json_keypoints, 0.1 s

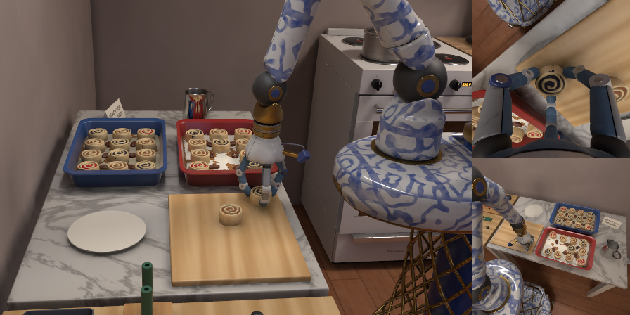R 388 -3 36, 0 0 -100, 89 45 0, 45, tips 0 -30 147, 26 15 147, -27 16 147. Base. Camera 626 1088 631, -14 -90 -41, -99 14 5
{"arm": {"points": [388.3, -3.0, 155.7, 359.3, -17.5, 35.7, 417.1, 11.6, 35.7], "thumb": [0.0, -29.9, 146.5], "index": [26.3, 15.1, 146.5], "middle": [-26.6, 15.6, 146.6]}, "base": [0.0, 0.0, 0.000]}

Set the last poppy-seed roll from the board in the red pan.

{"arm": {"points": [389.3, -3.1, 162.5, 361.5, -16.6, 42.7, 414.9, 10.8, 42.2], "thumb": [0.0, -27.9, 145.5], "index": [23.3, 14.1, 145.5], "middle": [-23.6, 13.6, 145.6]}, "base": [0.2, 0.0, 0.000]}
